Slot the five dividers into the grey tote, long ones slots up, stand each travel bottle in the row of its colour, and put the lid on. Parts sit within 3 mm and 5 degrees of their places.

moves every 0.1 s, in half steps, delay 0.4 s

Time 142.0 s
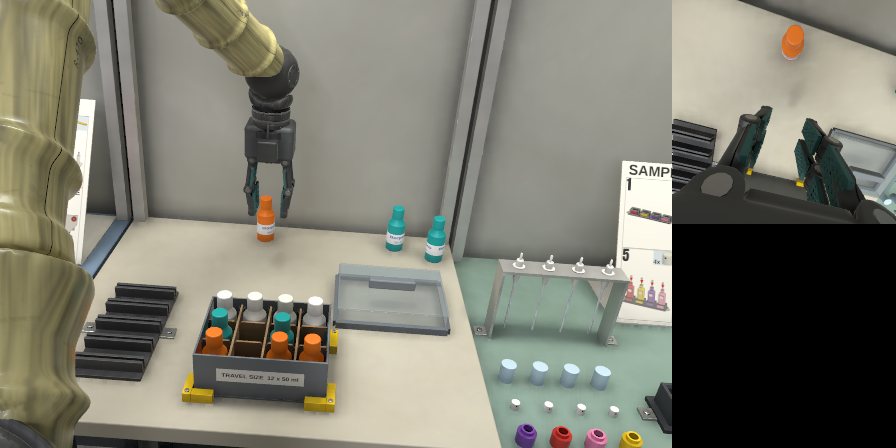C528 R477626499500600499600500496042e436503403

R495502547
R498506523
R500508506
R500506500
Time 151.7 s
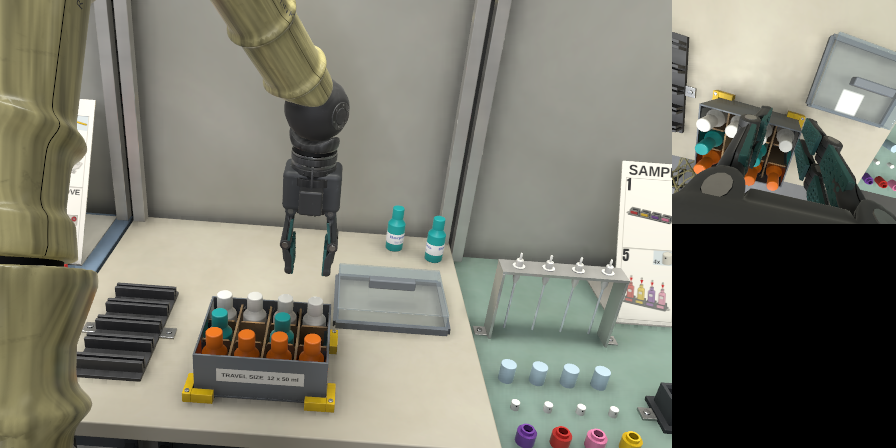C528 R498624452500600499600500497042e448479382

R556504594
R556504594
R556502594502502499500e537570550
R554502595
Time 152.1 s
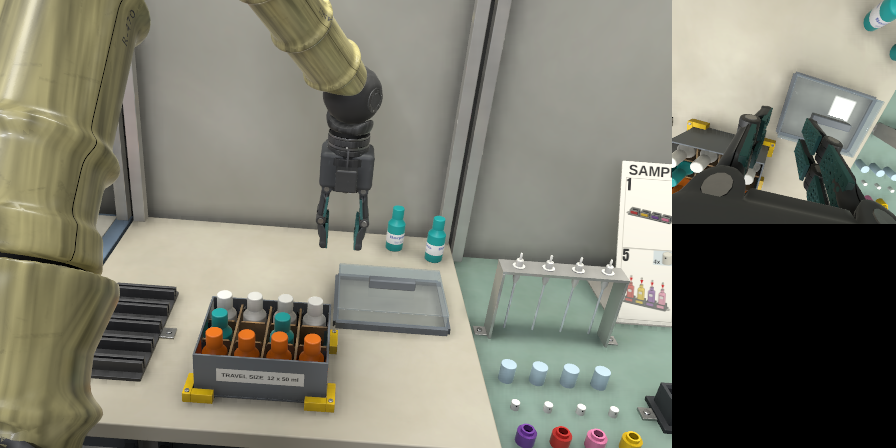C528 R510625473500600499600500497042e455491394

R552504595
R554504593
R551502585
R544502575
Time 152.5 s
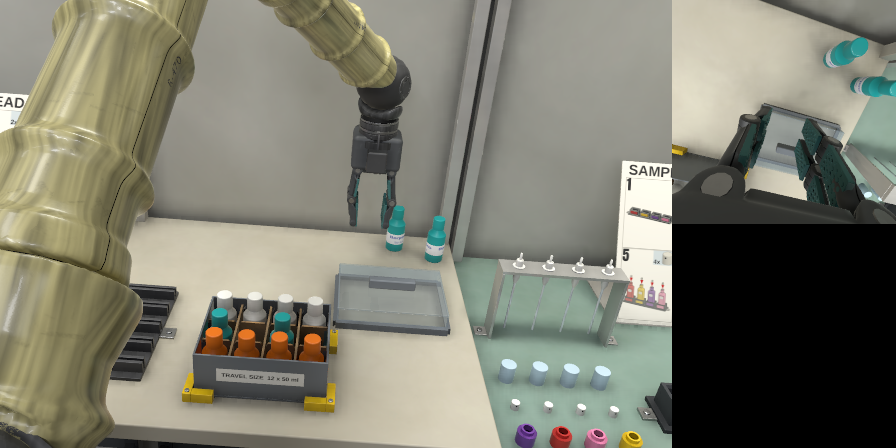C528 R522626492500600499600500496042e464505406

R534502559
R522502541
R510504522
R502508506
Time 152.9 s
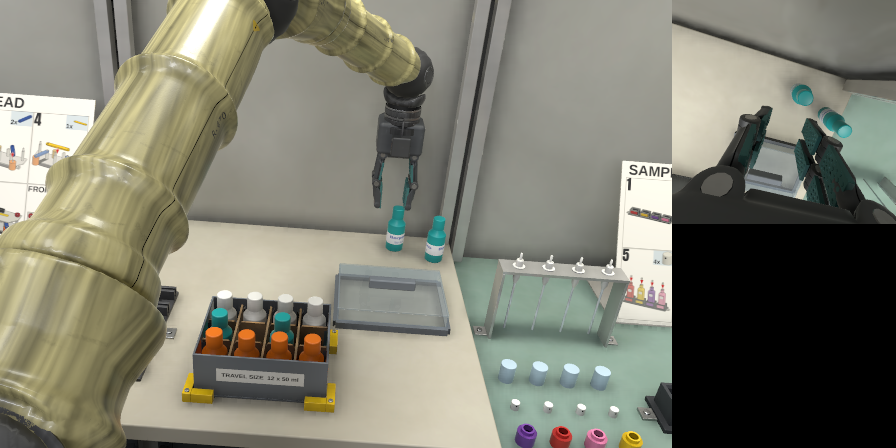C528 R535626514500600498600500496042e476525415

hold
R498500499
hold
hold
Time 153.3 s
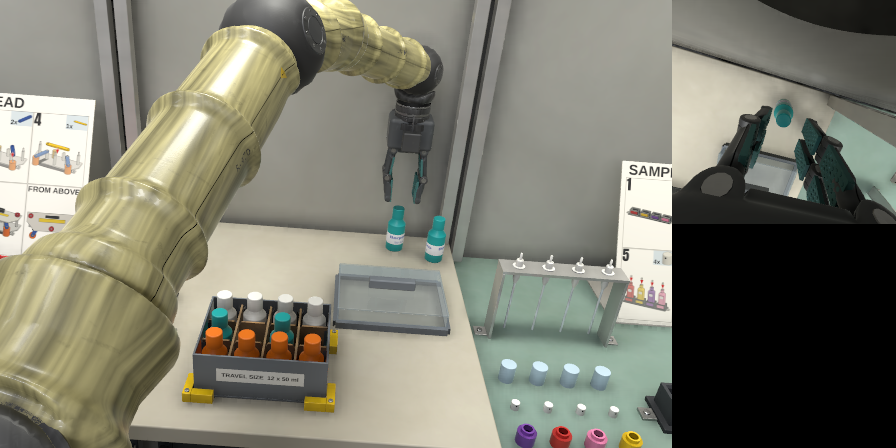C528 R539627522500600499600500496042e484538419

hold
hold
hold
hold
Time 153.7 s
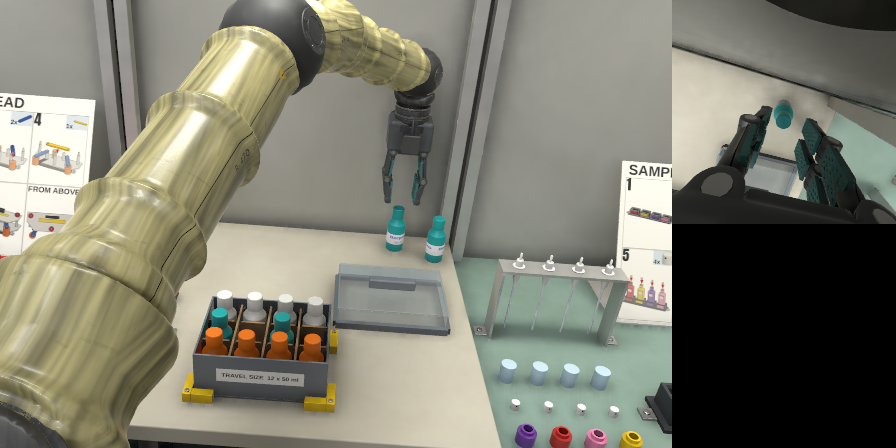C528 R539628522500600500600500496042e484539419

R498520501
R497542503
R497544503
R495532504
R496514499
hold
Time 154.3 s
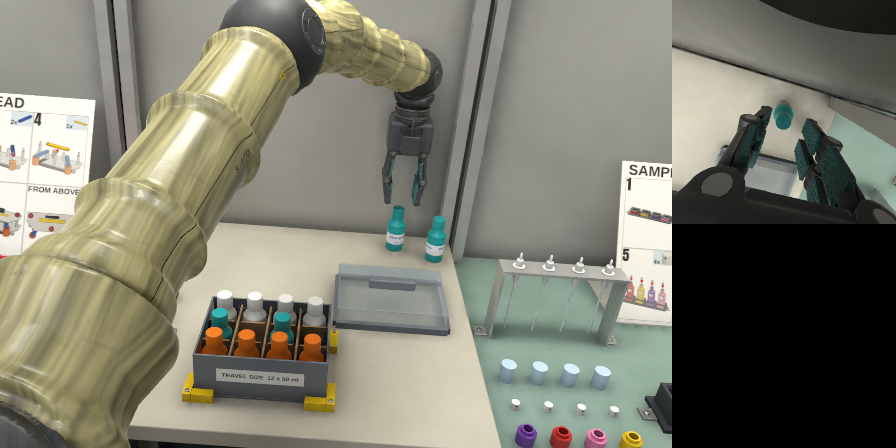C528 R539630522500600500600500496042e484540420

hold
R498498499502500499460
R500500500502500499460
R500498500500500500460
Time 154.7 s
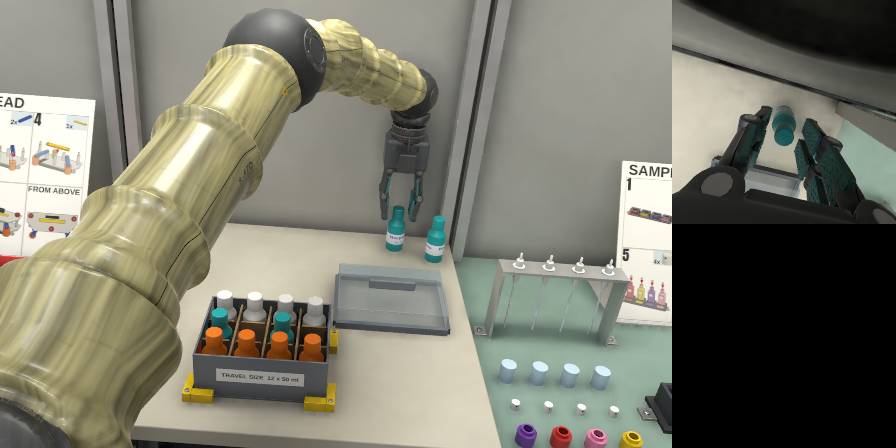C528 R539638523500600500600500496042e484544421

hold
hold
hold
hold
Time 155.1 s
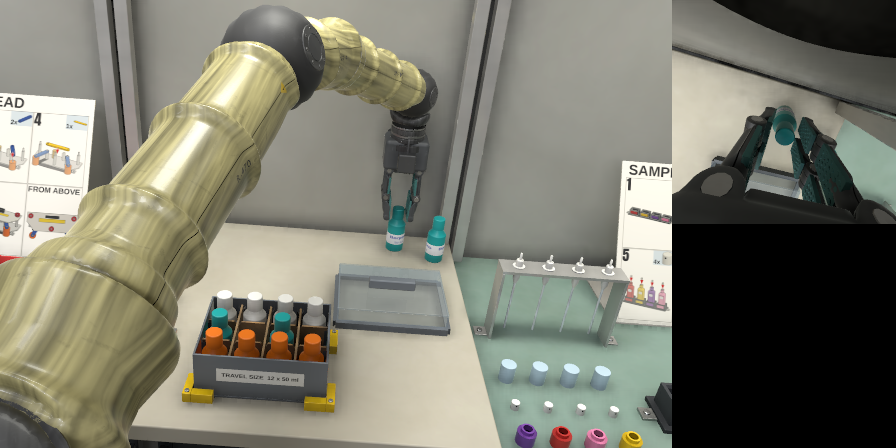C528 R539638523500600501600500496021e484543421

hold
R498470499e491488498
R498438499
R497410497
R496396493
R487398483
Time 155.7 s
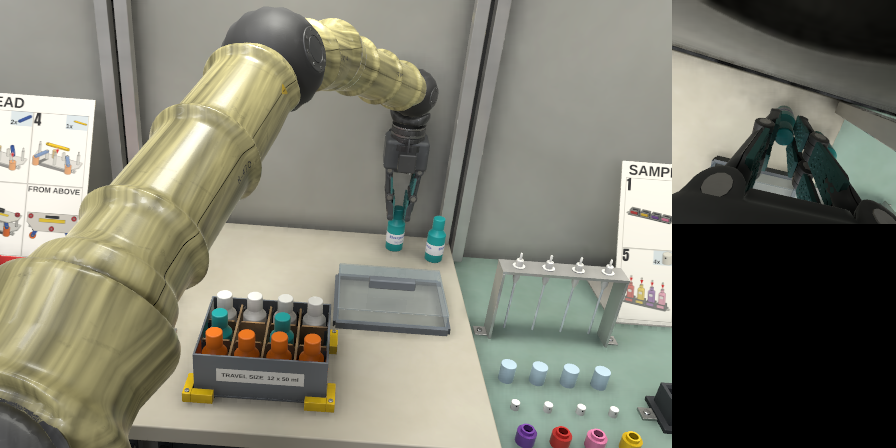C528 R539637522500600500600500496019e484544421

R479412469
R463446442e449406467
R449480417
R441494409
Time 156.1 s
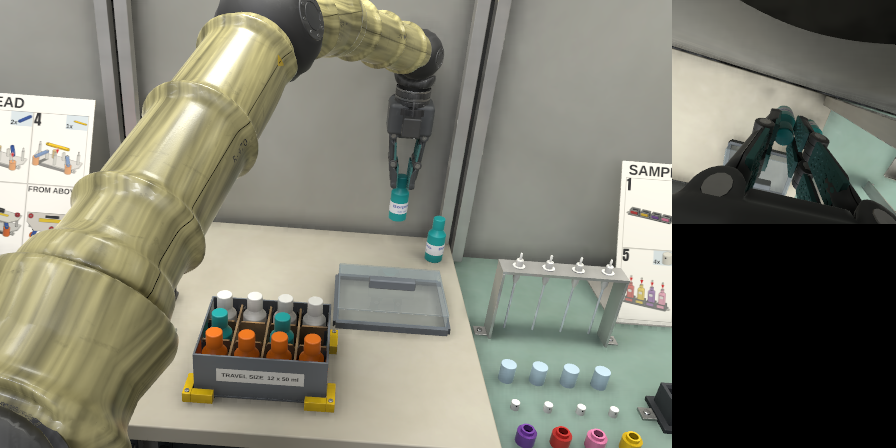C528 R538617522500600501600500496019e483535418

R438496407
R441498409
R443500408
R441498409e444438449
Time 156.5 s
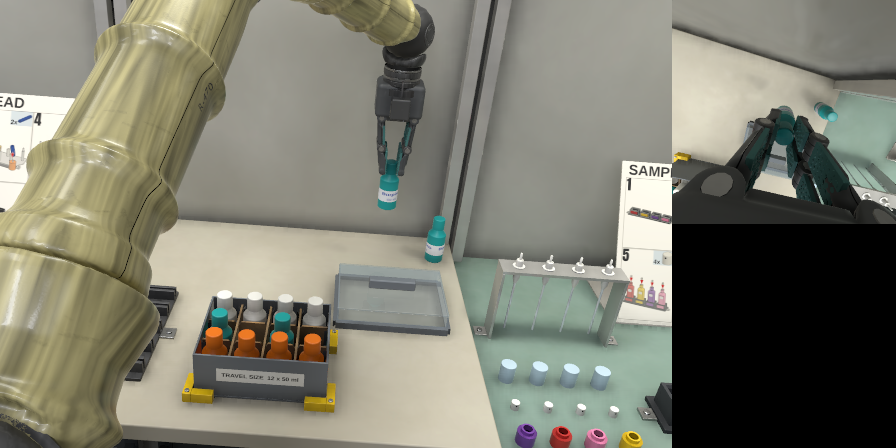C528 R529609508500600501600500496019e473514410

R439498409e444444449
R439498409e450446448
R441500409498498501500e452450447
R441500409e453454445
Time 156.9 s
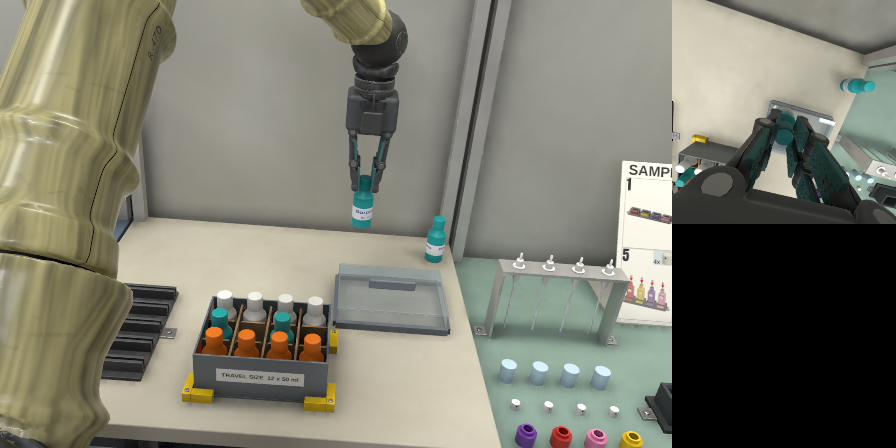C528 R516608488500600501600500496019e461495399

R441500409e457456444
R441500409
R439500409
R439500411
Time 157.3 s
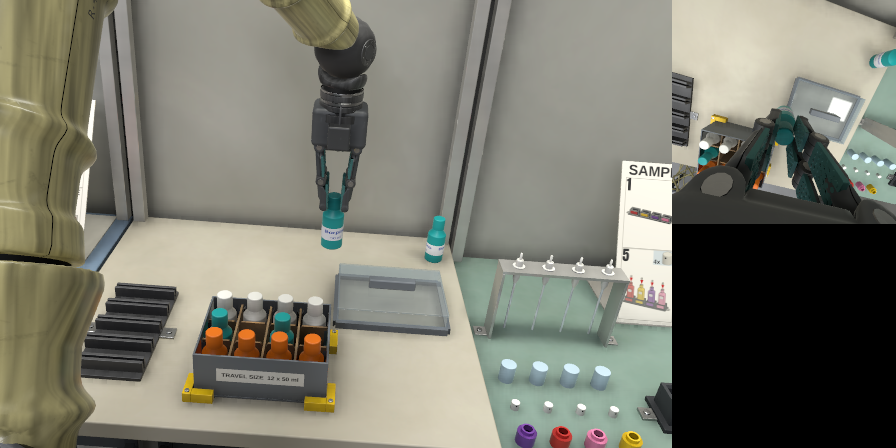C528 R503608468500600501600500497019e449483387

R442500413
R445502418
R452504428e464480454
R464508448
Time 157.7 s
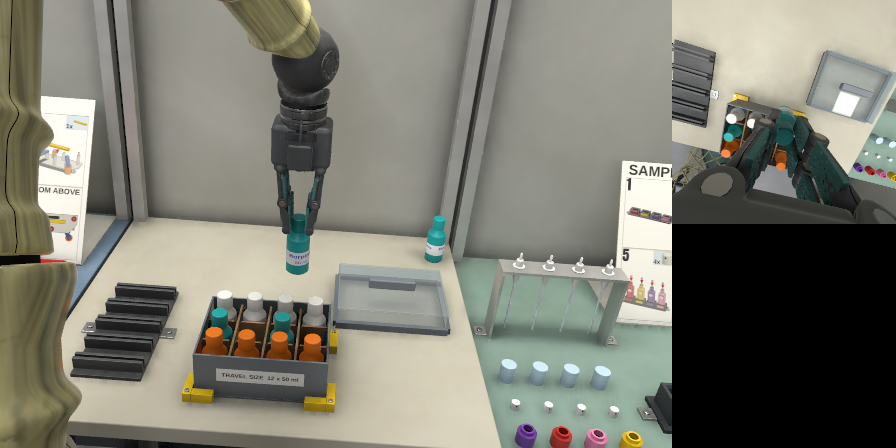C528 R492608451500600501600500497019e440473373

R476514465
R489516482498498501500
R496512495
R499506498
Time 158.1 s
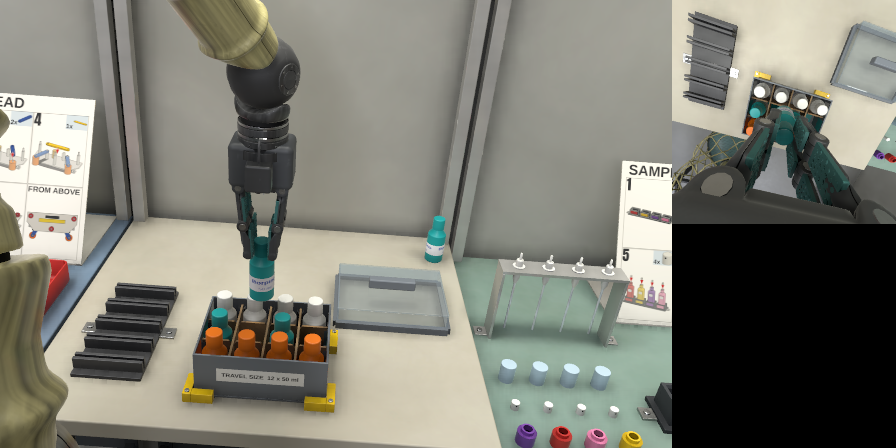C528 R479609432500600501600500497019e432467360

R500502500
hold
hold
hold
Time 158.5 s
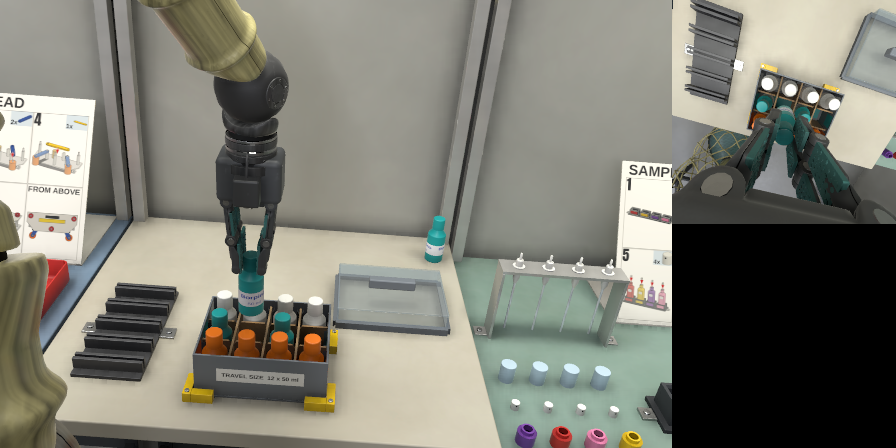C528 R477611428500600500600500498019e431466359

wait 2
R498524499
R498550499
R500568500
R500572500
R500568500
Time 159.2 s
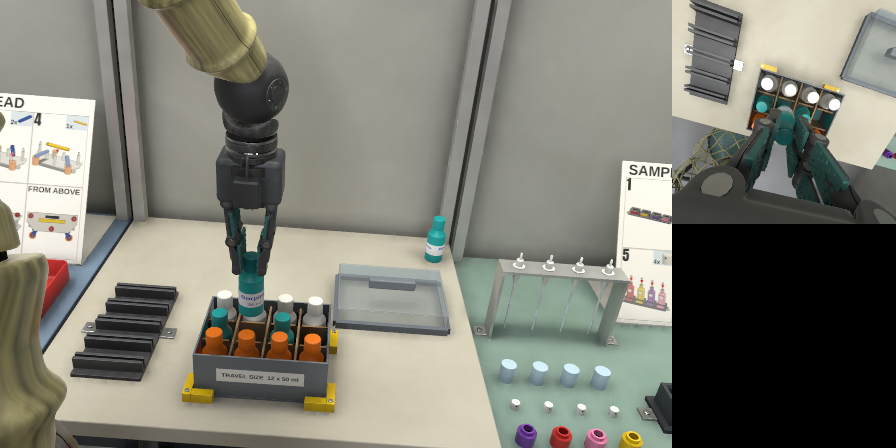C528 R477612428500600500600500498019e431466359

R500560500e525526543
R499544498e516522533
R499528498
R498512499
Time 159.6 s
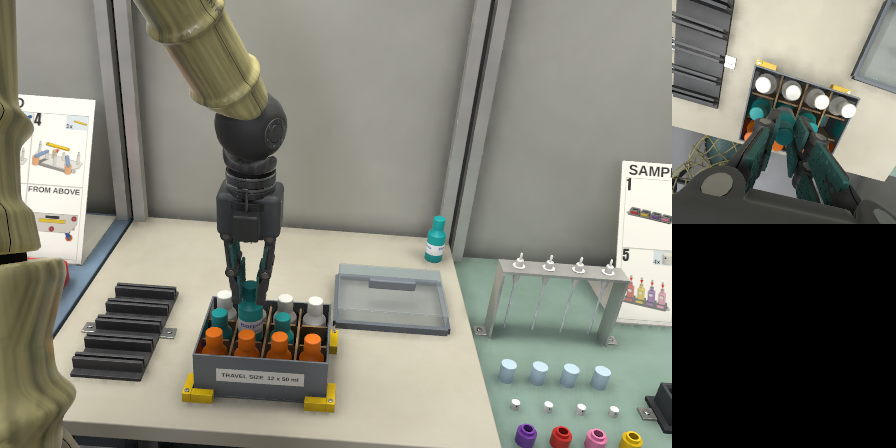C528 R477626428500600500600500498019e436471369

hold
R500502500
hold
R500502500500500500511
